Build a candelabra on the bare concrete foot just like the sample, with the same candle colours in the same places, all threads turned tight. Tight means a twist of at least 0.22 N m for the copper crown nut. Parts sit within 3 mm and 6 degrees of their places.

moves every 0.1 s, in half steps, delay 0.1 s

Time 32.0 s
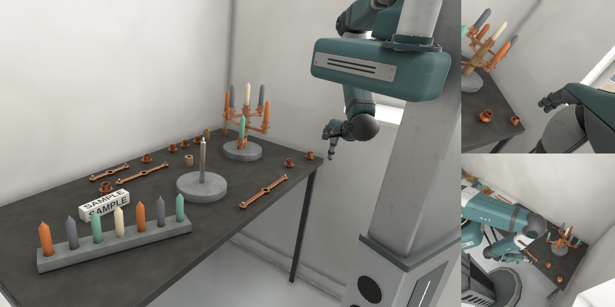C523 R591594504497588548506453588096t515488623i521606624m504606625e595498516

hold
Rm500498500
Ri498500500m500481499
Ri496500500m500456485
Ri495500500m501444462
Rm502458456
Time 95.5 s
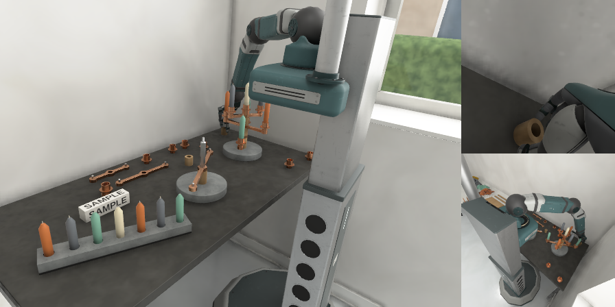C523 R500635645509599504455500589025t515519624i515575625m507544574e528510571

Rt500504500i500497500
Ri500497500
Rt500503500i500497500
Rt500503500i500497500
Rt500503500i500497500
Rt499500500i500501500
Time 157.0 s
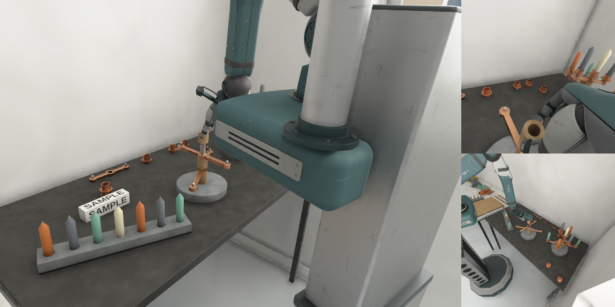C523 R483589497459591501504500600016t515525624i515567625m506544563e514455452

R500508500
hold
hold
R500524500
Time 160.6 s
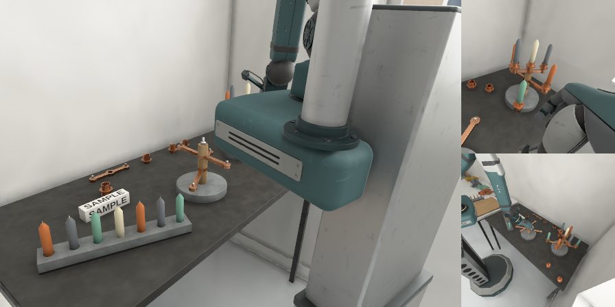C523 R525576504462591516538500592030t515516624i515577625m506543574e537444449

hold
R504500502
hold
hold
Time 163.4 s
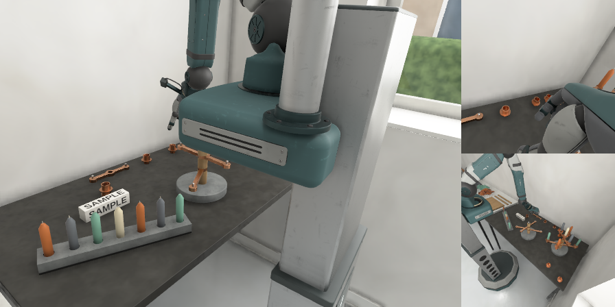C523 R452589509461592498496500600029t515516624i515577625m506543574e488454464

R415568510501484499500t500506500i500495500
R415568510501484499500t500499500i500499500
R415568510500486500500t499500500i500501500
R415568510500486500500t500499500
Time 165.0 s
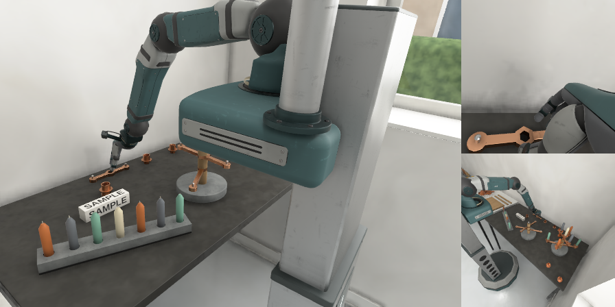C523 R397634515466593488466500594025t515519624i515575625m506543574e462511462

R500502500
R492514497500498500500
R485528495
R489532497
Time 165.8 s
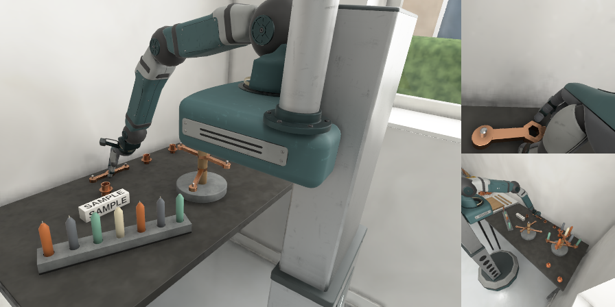C523 R395640515466593487465500594025t515519624i515575625m506543574e462519461

hold
Rt500505500i500495500
hold
Ri500495500
Rt500504500i500495500
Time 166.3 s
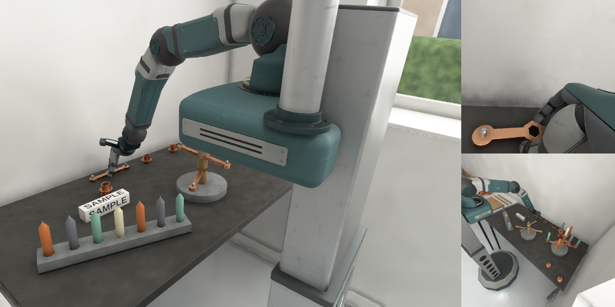C523 R395640515466593487465500594020t515522624i515571625m506543574e462519461

Rt500504500i500495500
Ri500499500
Rt500504500
Rt500506499i501492498
Rt501512497i502484496m500500497
Rt502518494i503478493
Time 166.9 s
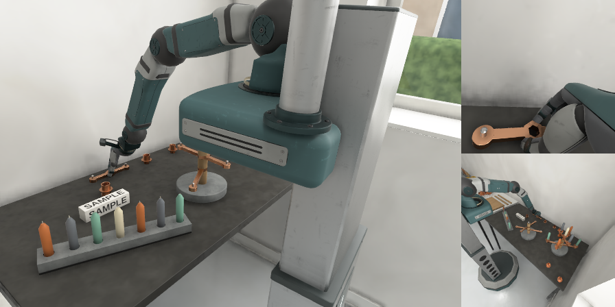C523 R395640515466593487465500594013t515527624i515568625m506543573e462519461

Rm500500497
R501500499t502519494m500500497
Rm500500497
Rm500500497
hold
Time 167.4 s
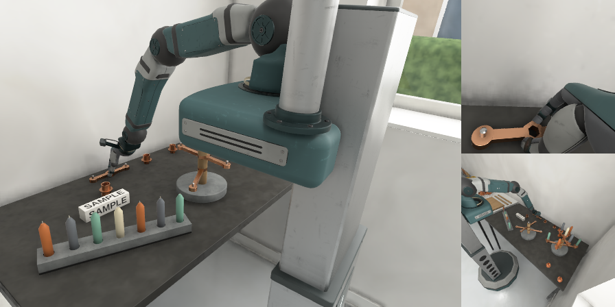C523 R395640515466593487465500594013t515527624i516566625m506543569e462519461

R506484500m500500497
R514454498
R524422497500502500500
R537404493500504500500m500501497
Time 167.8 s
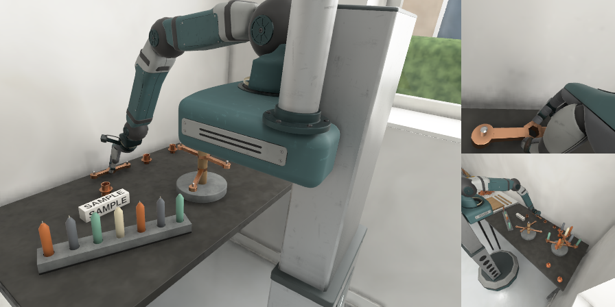C523 R397634514466593488466500594013t515527624i516566625m506544566e462514462

R546400491500504500500
R550400490500504500500
R550400490499506499500
R549400491499506499500
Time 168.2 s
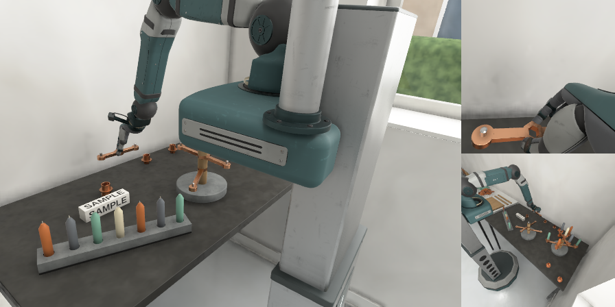C523 R407614513465593489469499595013t515527624i516566625m506544563e464491464

R550402490499506499500
R554406489500506500500
R564414488500508500500
R577426484500510500500
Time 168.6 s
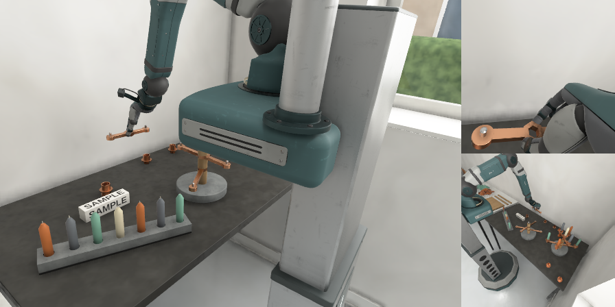C523 R418595511465593491473499596013t515527624i516566625m506544563e470469461

R590446484499512499500
R599464481499514499500
R604482481499514499500
R607492482500516500500
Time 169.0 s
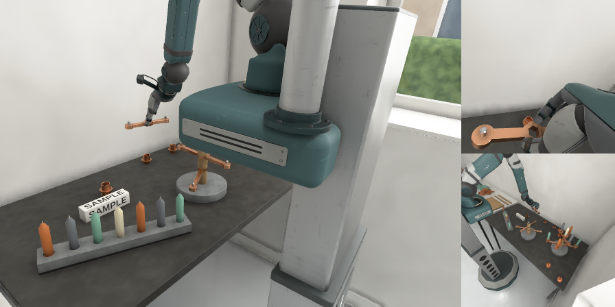C523 R434585507464593493481500598013t515527624i516566625m506544563e480455459

R607498482500518500500
R609498480500520500500
R609500480499520499500
R606500483499520499500
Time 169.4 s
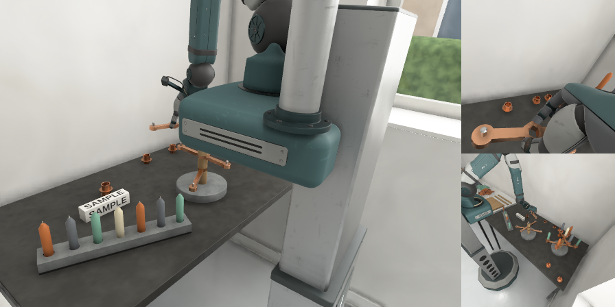C523 R456584503463593498494500600013t515527624i516566625m506544563e489450461

R596500484499520499500
R586500485500518500500
R573500488500516500500
R559498490500514500500
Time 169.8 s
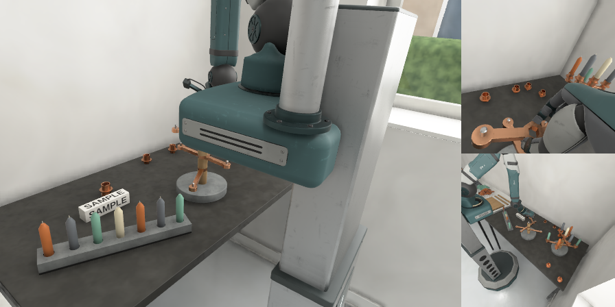C523 R478584499463593504509500600013t515527624i516566625m506544563e498449464

R540498494499510499500
R520498498
hold
hold
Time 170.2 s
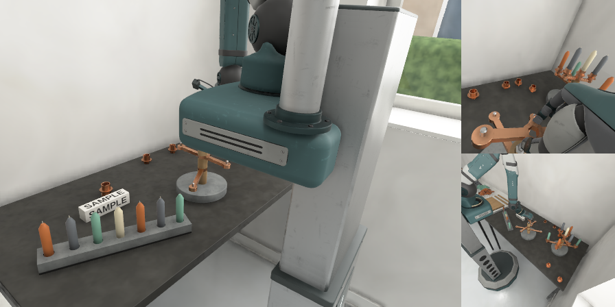C523 R485584498464593505515500599013t515527624i516566625m506544563e503448465

hold
hold
R493514490501502504500
R490530482502502509500
R489536485
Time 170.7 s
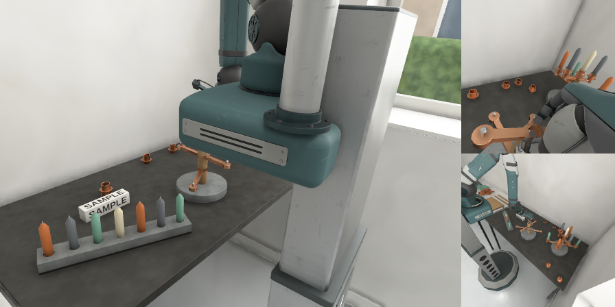C523 R485584498464593505515500599013t515527624i516566625m506544563e502450466

R496530496
R500516497
hold
R500498500
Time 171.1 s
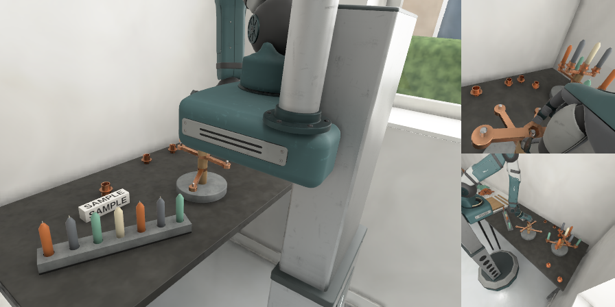C523 R483592496461592506516500599013t515527624i516566625m506544563e500457471

hold
hold
hold
hold
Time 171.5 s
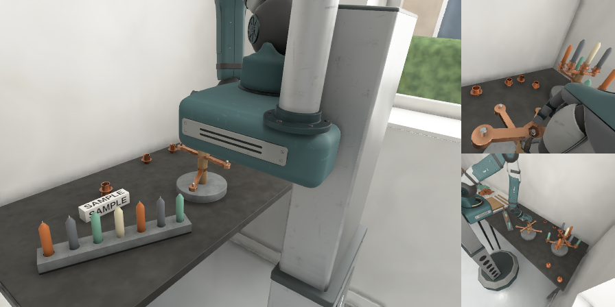C523 R483592496461592506516500599013t515527624i516566625m506544563e500457471

R500500500500502500500
R500504500
R500508500
R500510500500500500500
R500510500
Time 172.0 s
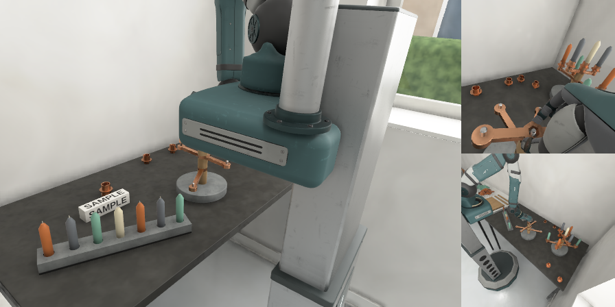C523 R483593496461592507517500599013t515527624i516566625m506544563e499458472

R500510500
hold
hold
hold
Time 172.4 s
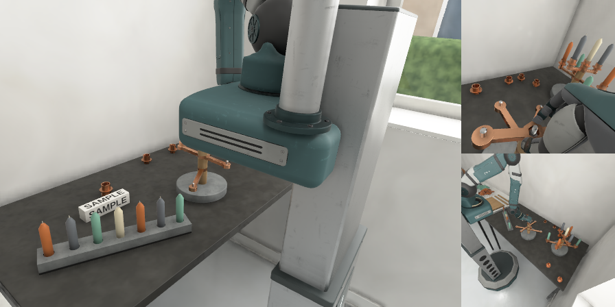C523 R483595496461592506517500599013t515527624i516566625m506544563e499460473

R500500500t502513497i502487497
Rt500503499i500497499
Rt500498500i500501500
Rt500496500i500503500
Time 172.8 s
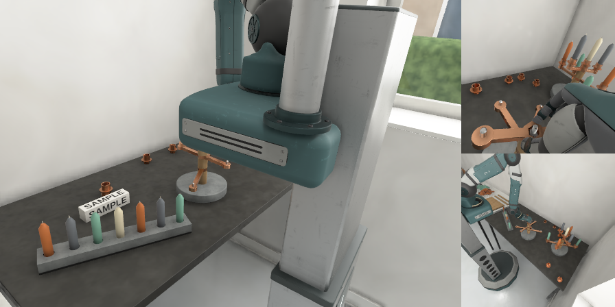C523 R483595496461592506517500599014t516527624i516567625m506544563e499461473

Rt500494500i500506500m500500501
Rt500494500i500507500m500499505
Ri500504500m500500506
Rt500498500m500500506
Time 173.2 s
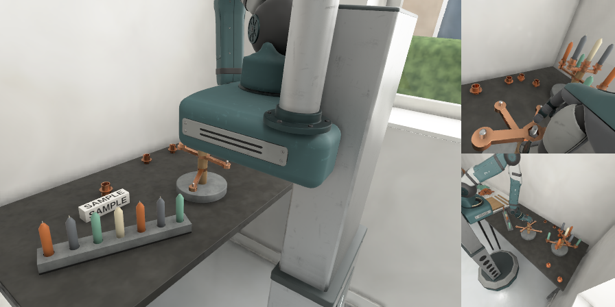C523 R483595496461592507517500599022t515521624i515573625m506544565e499460473

Rm500500506
Rm500499505
hold
Rm500500502
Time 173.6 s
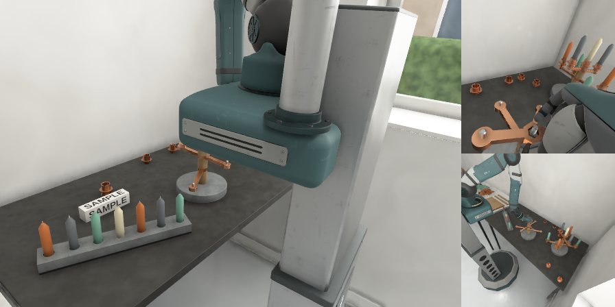C523 R483595496461592507517500599025t515519624i515574625m506544572e499461473

hold
R506492497500502500500
R524468494500506500500
R532444490500508500500
R505430488500500500500
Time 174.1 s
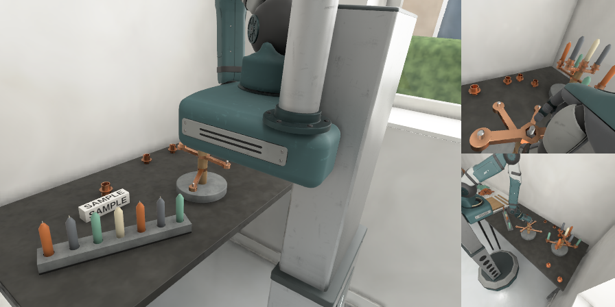C523 R485592496461592507518500598025t515519624i515574625m506543574e501458472

R464430487500490500500
R428440486500480500500
R409450485500474500500
R400452485500472500500
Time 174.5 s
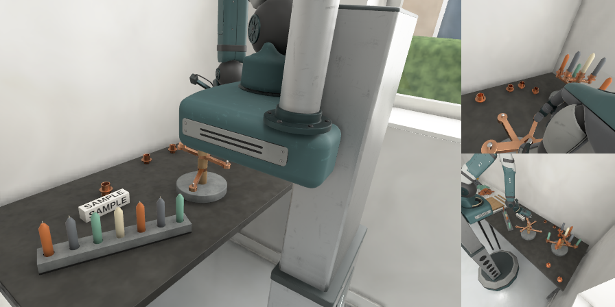C523 R482580493460592506515500599025t515519624i515574625m506543574e501444460

R397452485500472500500
R398452482500474500500
R398452482499476501500
R398452482499476501500
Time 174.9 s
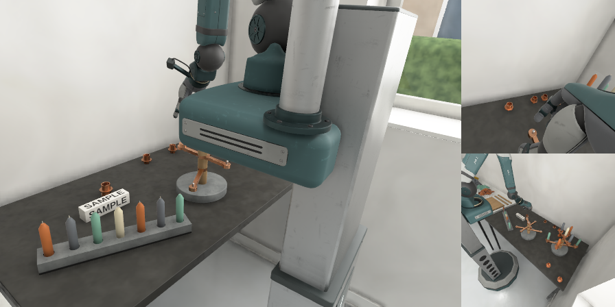C523 R460569490461592497493500600025t515519624i515574625m506543574e495436447

R398452482501478501500
R398452482501478501500
R396452480499480501500
R398452479499480501500
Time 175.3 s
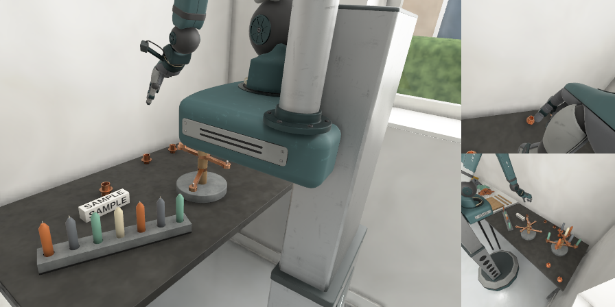C523 R439559486461592491477500597025t515519624i515574625m506543574e492431437

R399452481500482500500
R403454482500482500500
R412460483500486500500
R423464486500488503500
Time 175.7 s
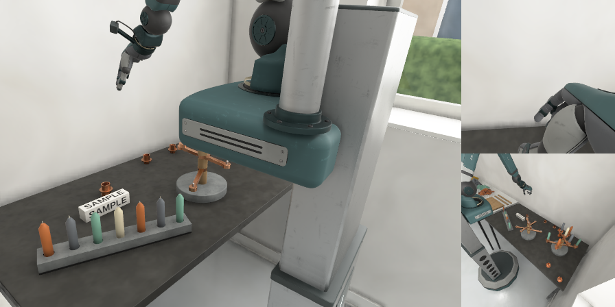C523 R418549483463592485464500593025t515519624i515574625m506543574e489430431

R440472487501492501500
R466484493500494500500
R489494497500498500500
hold
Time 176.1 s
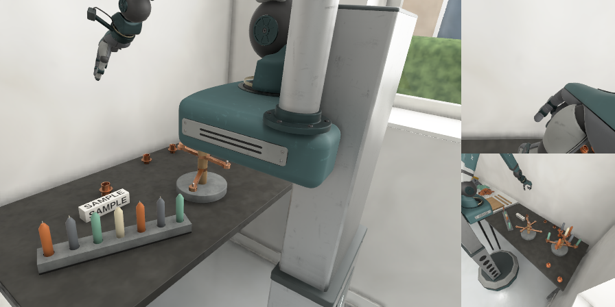C523 R406543481464592483457500591025t515519624i515574625m506543574e487430429

hold
R500502500
R500508500
R500514500e500514500
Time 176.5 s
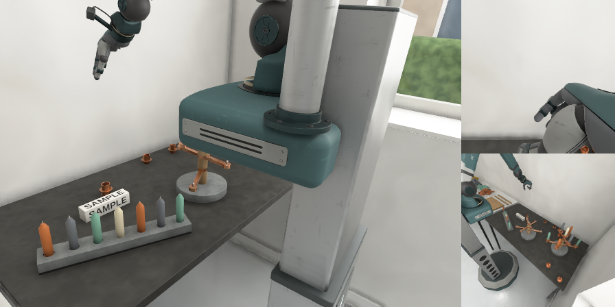C523 R406543480464592483458500591025t515519624i515574625m506543574e487430429

R500524500e503526497
R501532499e503536497
R500540500e501540499
R500548500e499546501
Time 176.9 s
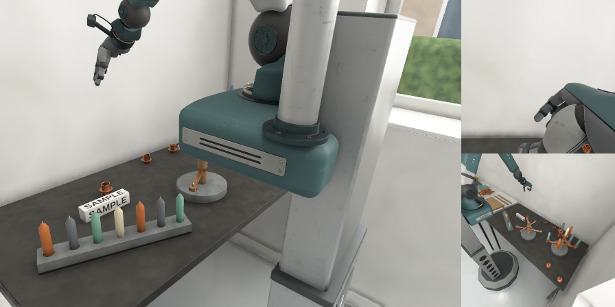C523 R406548480464592483458500591025t515519624i515574625m506543574e487435429

R500554500e496550504
R500552500e496548504
R500546500e499544501
R500542500e500542500
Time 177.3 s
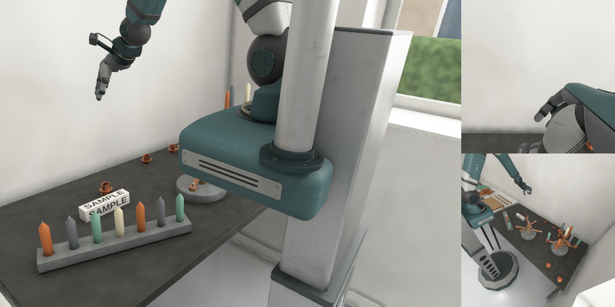C523 R406559480464592483458500591025t515519624i515574625m506543574e486445430

R501542501e500542500
R500544500e499542501
R500542500e500542500
R500540500e501542499
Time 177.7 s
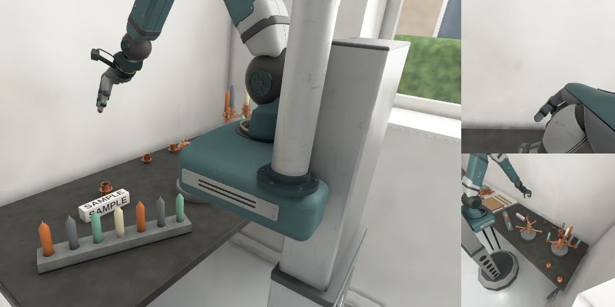C523 R406567480464592483458500591025t515519624i515574625m506543574e486454430

R500542500e501542499
R500542500e500542500
R500540500e501540499
R500542500e500542500
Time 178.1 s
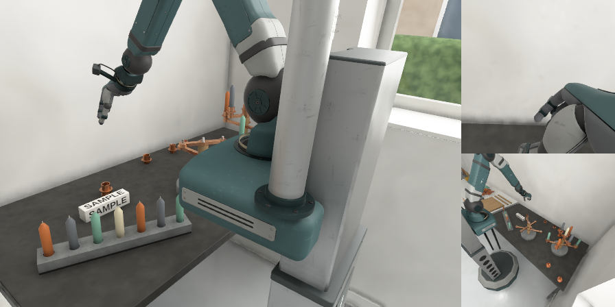C523 R406577480464592483458500591025t515519624i515574625m506543574e486463430

R500542500e500542500
R500544500e500542500
R500540500e501542499
R501540501e501542499
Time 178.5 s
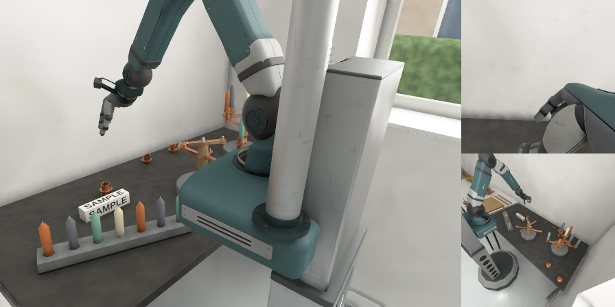C523 R406584480464592483458500591025t515519624i515574625m506543574e486472430

R501540501e501542499
R500544500e499544501
R500544500e500542500
R500542500e500542500
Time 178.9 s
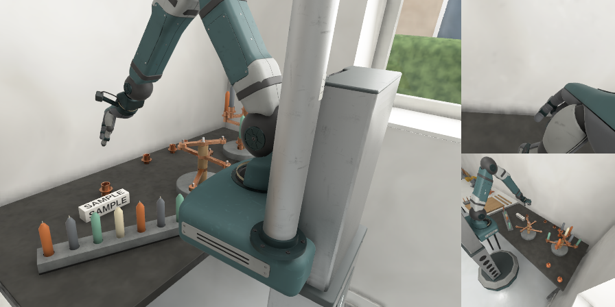C523 R406594480464592483458500591025t515519624i515574625m506543574e486481430

R500542500e500542500
R500542500e500542500
R500542500e500542500
R500538500e503540497
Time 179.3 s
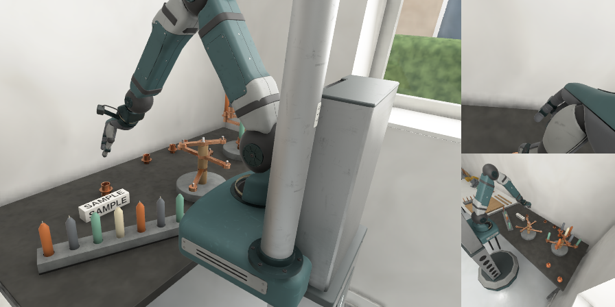C523 R406604480464592483458500591025t515519624i515574625m506543574e486490430

R500530500e506538495
R500520500e506528495
R500512500e503514497
hold
